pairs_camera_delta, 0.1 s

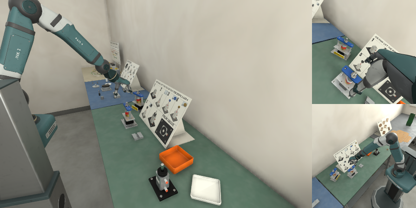R -203 -60 1031, -6 84 55, 84 -26 49, 67, tips 15 -9 124, 15 102 125, 6 44 74. Base. Camera 587, -3 -91 -41

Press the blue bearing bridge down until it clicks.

position x=-16 y=-9 z=-21 rotation rx=-2.8 ry=-3.0 rz=-3.0 grip=+5 thumb thumb_x=+0 thumb_y=-3 thumb_z=-1 index index_x=+0 index_y=+4 index_z=-1 middle middle_x=+0 middle_y=+0 middle_z=+0 | base forward=+0 left=+0 turn_left=+0.0
